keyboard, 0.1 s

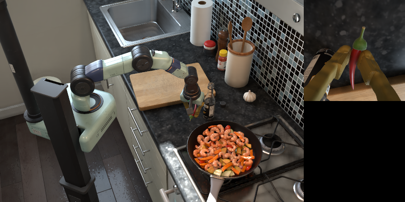R 127 1022 1041, 10 99 14, -90 3 43, 12. Camera 1081, -3 67 74, 100 5 0

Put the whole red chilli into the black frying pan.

> a4 r20 s6 e1 x3
